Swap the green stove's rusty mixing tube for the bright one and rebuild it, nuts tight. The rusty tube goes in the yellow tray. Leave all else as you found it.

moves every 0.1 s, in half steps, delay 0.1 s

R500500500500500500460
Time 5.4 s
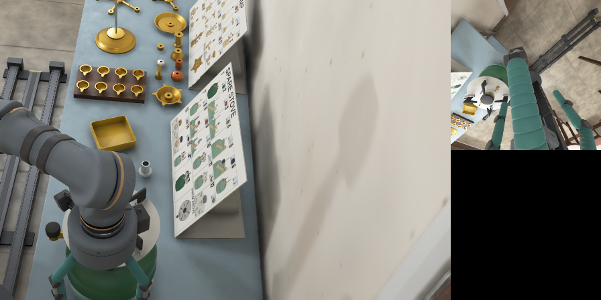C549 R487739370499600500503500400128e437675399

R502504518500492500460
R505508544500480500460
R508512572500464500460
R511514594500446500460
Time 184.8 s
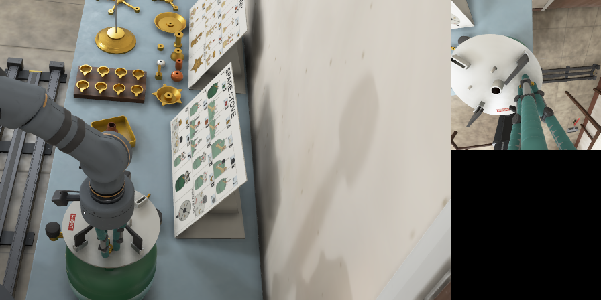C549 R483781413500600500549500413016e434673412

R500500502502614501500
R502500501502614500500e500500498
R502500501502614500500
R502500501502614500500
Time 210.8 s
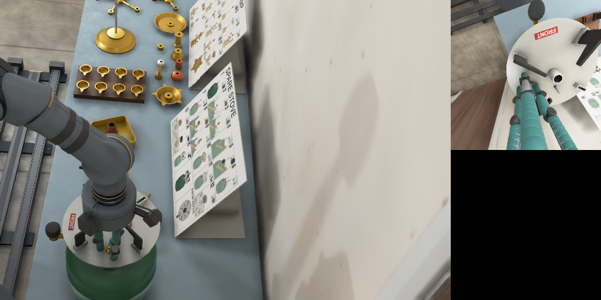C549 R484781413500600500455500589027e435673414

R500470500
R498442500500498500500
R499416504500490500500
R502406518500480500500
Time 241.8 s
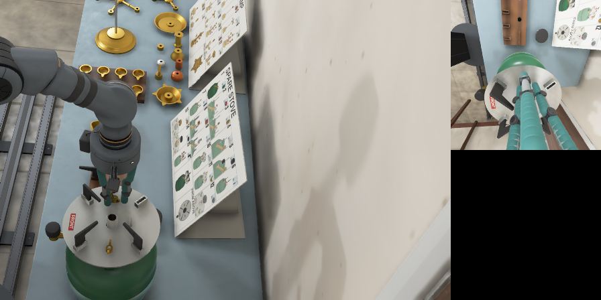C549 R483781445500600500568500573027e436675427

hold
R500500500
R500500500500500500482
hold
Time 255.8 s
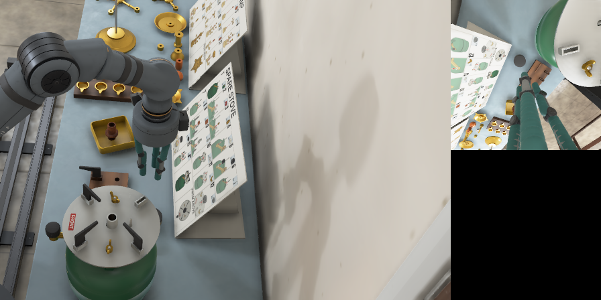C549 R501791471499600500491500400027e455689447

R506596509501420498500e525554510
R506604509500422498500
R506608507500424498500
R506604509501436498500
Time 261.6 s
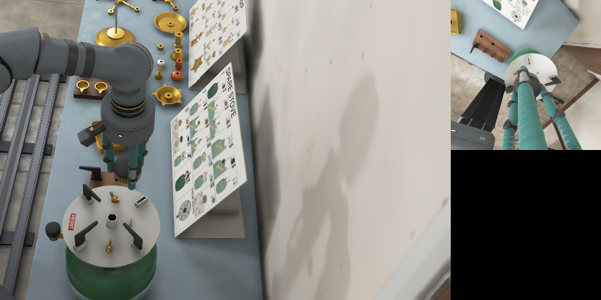C549 R487755438501600501599499485056e428669422

R480542455499494502500
R490554478498496500500
R496550493
R500536498
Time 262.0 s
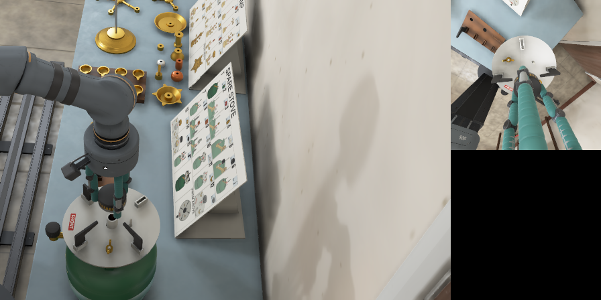C549 R483765430500600500599500490056e428670419

R500518500
R500504500
hold
hold
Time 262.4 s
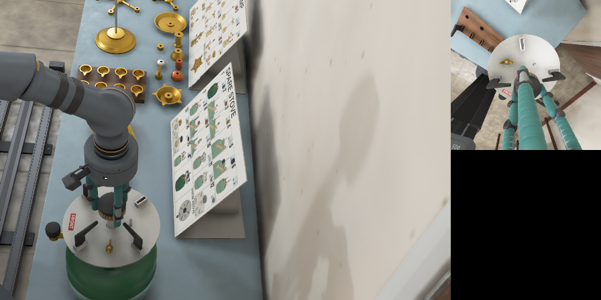C549 R483769430500600500599500490056e429671419

R500508500
R501516498
R501516498
R502510500
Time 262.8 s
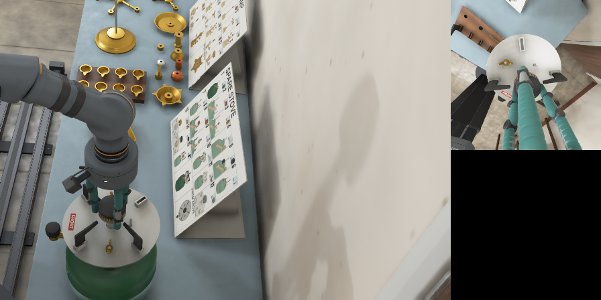C549 R483772430500600500599500490056e431671419

R500506500
R498504500
hold
R500500500
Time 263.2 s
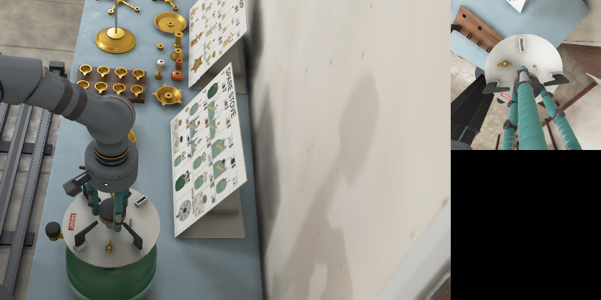C549 R483774430500600500599500490056e431672419

R500498500
hold
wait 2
R500508500
R500516500e507512496
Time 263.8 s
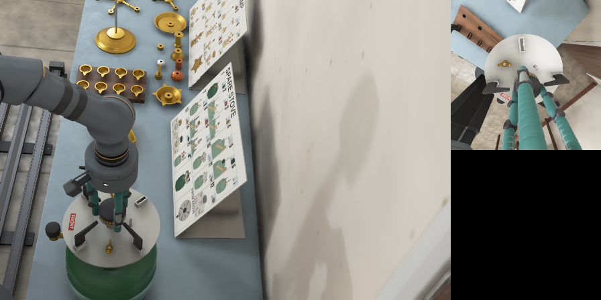C549 R483774430500600500599500490056e431672419

R500520500
R500518500
R498510500
hold
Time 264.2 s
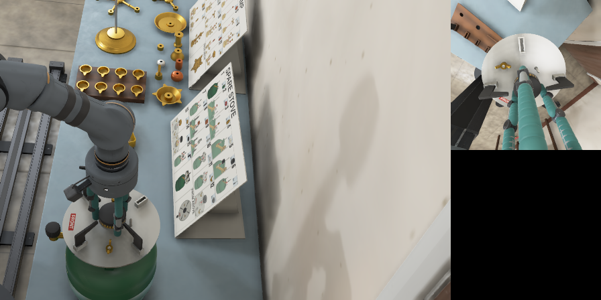C549 R483779430500600500599500490056e433674419

hold
hold
hold
R500504500
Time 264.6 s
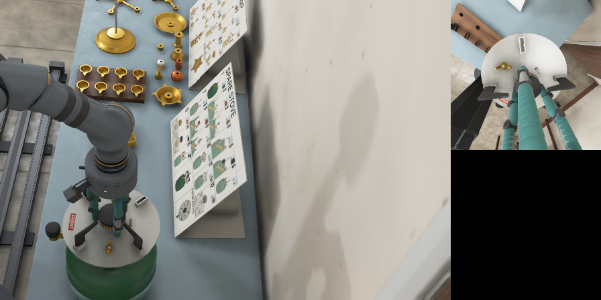C549 R483779430500600500599500490056e433674419

R500508500
hold
hold
R500506500500500500511
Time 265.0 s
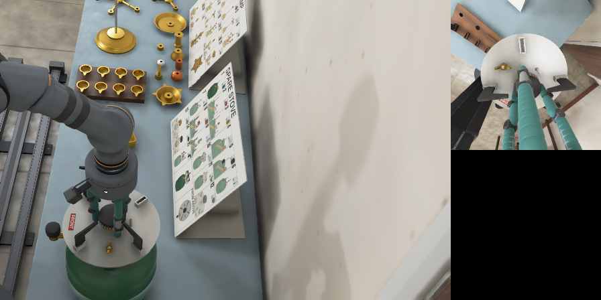C549 R483779430500600500599500490056e433674419

hold
hold
hold
R500494500
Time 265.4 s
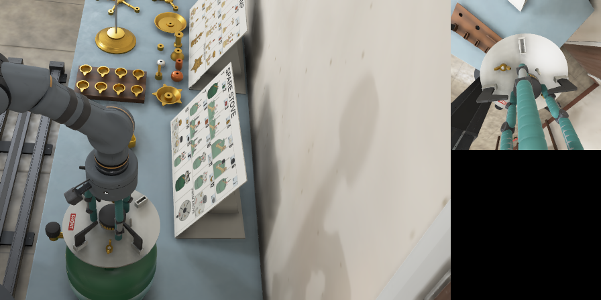C549 R483780430500600500599500490067e434674419

R500472500
R499444502
R496418507
R493410520500502502500
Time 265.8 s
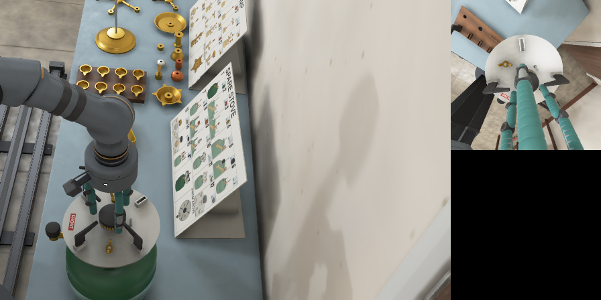C549 R483768430501600500599499490067e429671418

R483438562500506502500
R472476600499510502500
R465496620499510502500
R463502623500510500500
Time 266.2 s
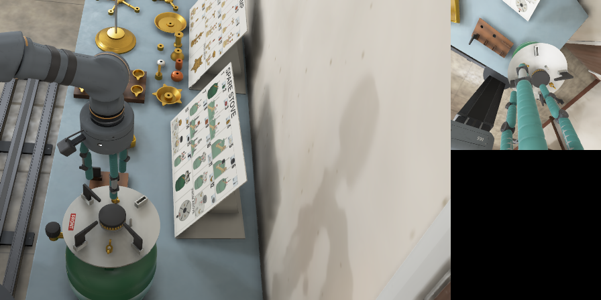C549 R478760449500600500599500484067e425669426

R464514617500512500500
R464530612500514502500
R469552607502514501500
R473568598502514501500
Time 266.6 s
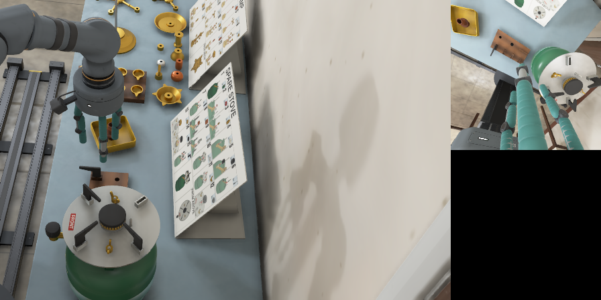C549 R470767474500600499596500474067e428670440

R474584585502516501500
R479596571502516500500e526538563
R483604562504514499500e528548563
R485608555504512499500e526552563
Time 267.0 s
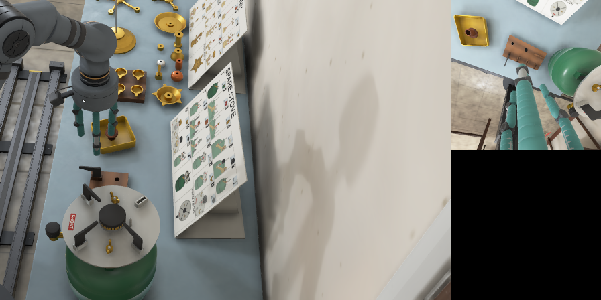C549 R465788491500600499593500463067e435678456

R487610553504512499500
R488610550502512500500
R490602542502508500500
R492594535504506499500
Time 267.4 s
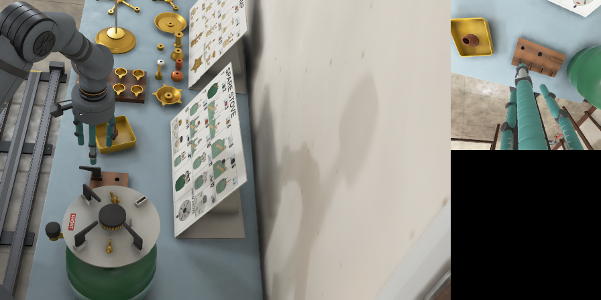C549 R462812502499600498589500455067e441692472

R497580519
R500562506
R502534500
R502510500502502500500
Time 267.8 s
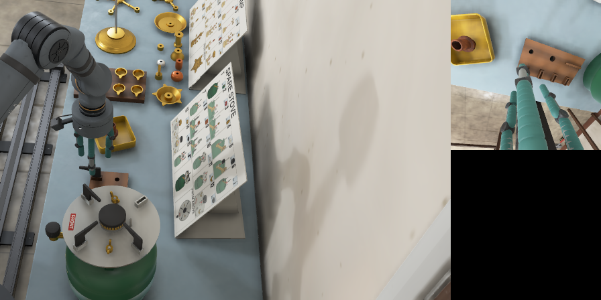C549 R461825505500600500589500454067e443702478

hold
hold
R502504500500500500460
R502508500500500500460
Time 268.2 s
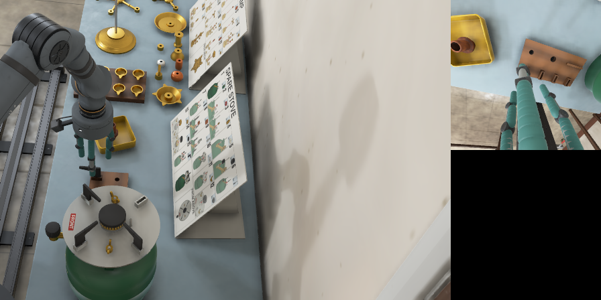C549 R462826505500600500588500453066e444702478

R500508500500500500460
R500508498498500500465
R500508500
R500510500
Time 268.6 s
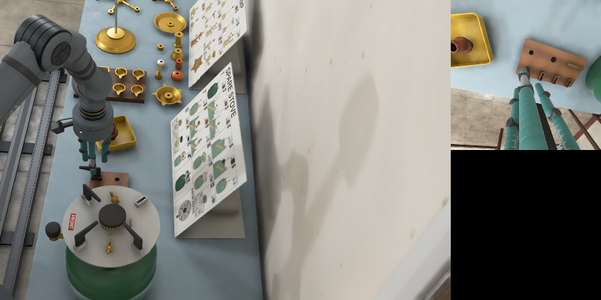C549 R462828505499600499588500453034e444703479

R500518500
R500528500
R500530500
R500524500
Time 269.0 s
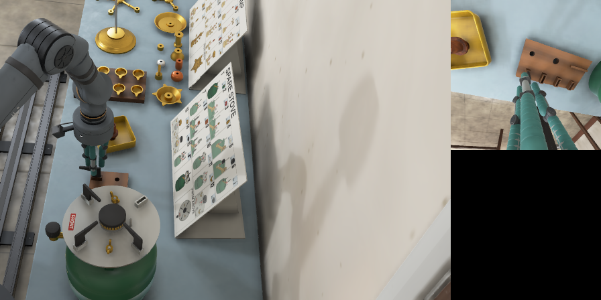C549 R462833505499600499588500453025e445708481

R500512500
R500504500
R500500500
hold
R500500500500500500475
hold
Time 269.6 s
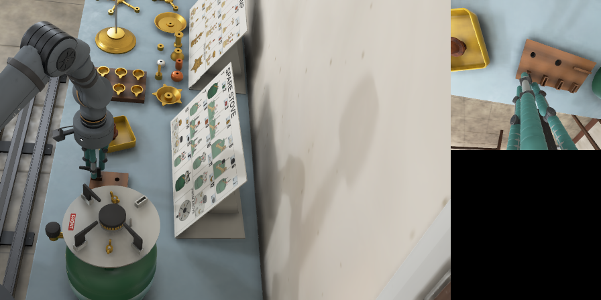C549 R462835505499600499588500453025e446709481

hold
hold
hold
hold
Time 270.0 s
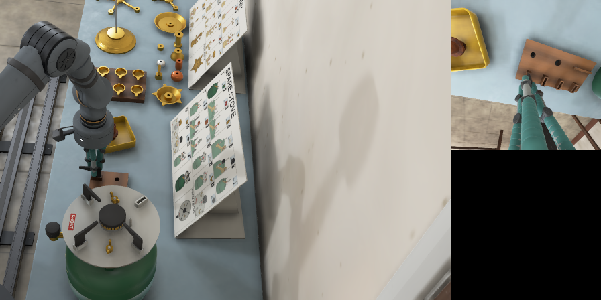C549 R462835505499600499588500453011e446709481

hold
hold
R500494500
R500468500
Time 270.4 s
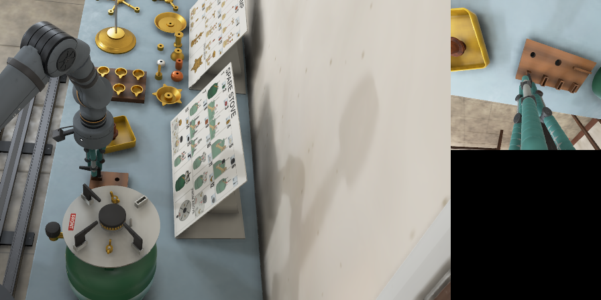C549 R462835505499600499588500453010e446708481

R501440496500498500500
R508418482500492500500
R518402466500486500500
R527396452498480500500
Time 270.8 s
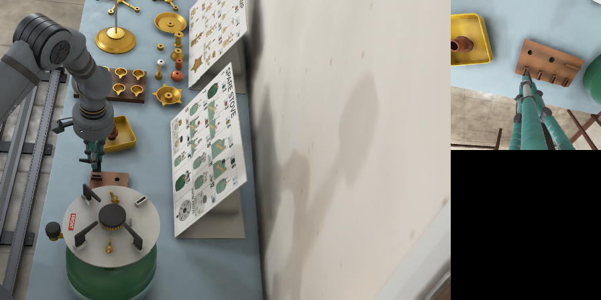C549 R463820502500600500590500457010e443695472

R533396442498476500500
R536394437498474500500
R536394437498470500500
R534392438498468500500
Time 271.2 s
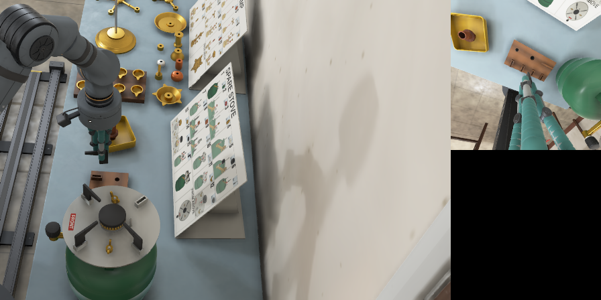C549 R470796490500600500597500475010e439680456

R536394437498468500500
R538394437498468500500
R539396434498468500500
R542402430498470500500
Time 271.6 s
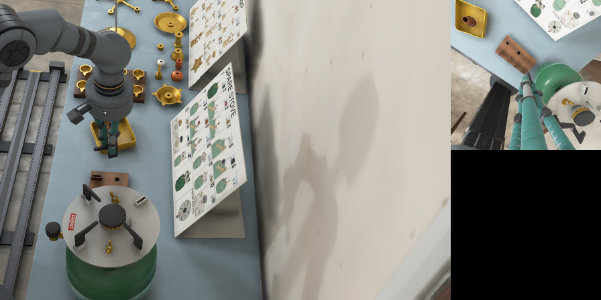C549 R478772476500600501600500499010e434672442

R546410422498470500500
R550432413498474500500
R555456408498478500500
R554490412498482499500
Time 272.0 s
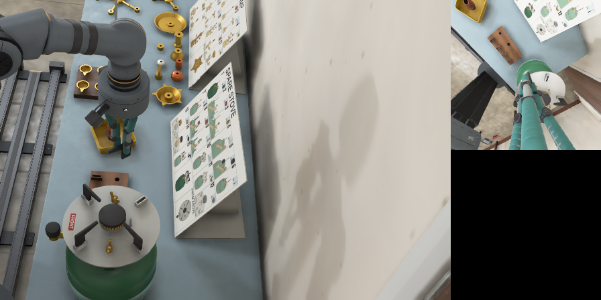C549 R488755458500600501598500520010e435671433

R546518422498486499500
R529542451498492499500
R514558480500496498500
R503556497
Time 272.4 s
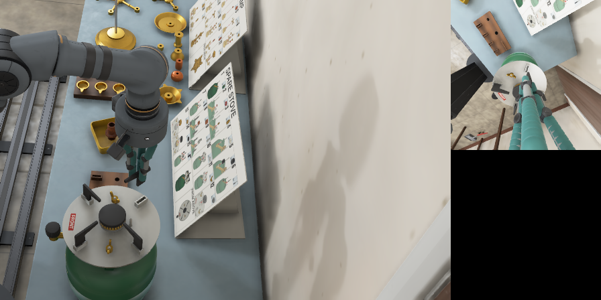C549 R496760444499600500596501529010e440674429

R500542502
R500524502
hold
hold
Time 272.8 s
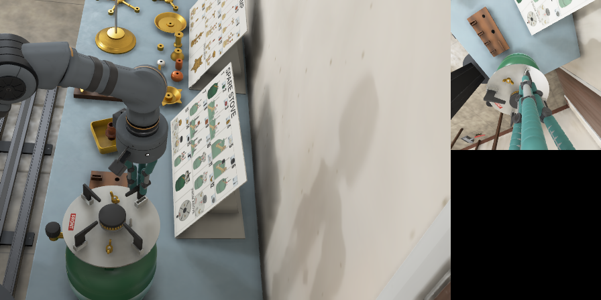C549 R496768444500600500596500529010e441675429

hold
R500504500
R500510500
R500510500498502500500
